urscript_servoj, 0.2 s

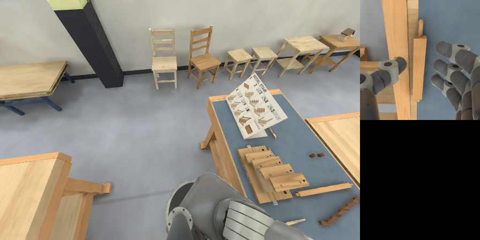R joints 77 75 -7 36 -16 81 -150, 199 -752 74, 0 0 -100, 71 71 0, 42, tips 0 -34 176, 30 31 178, 0 31 178, -30 31 178. Torso joints 872. Base. Camera -6 199 868, 42 33 -84, 62 -78 0
servoj([1.3506, 1.3160, -0.1212, 0.6324, -0.2785, 1.4164, -2.6196])
rq_move(185)
set_thumb([0.000, -0.034, 0.176])
set_index([0.030, 0.031, 0.178])
set_middle([0.000, 0.031, 0.178])
set_ring([-0.030, 0.031, 0.178])
set_torso([0.872])
set_base([0.000, 0.000, 0.0000])

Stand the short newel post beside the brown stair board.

servoj([1.3500, 1.3327, -0.1205, 0.6177, -0.2778, 1.4138, -2.6157])
rq_move(184)
set_index([0.030, 0.032, 0.178])
set_base([0.000, 0.000, -0.0001])
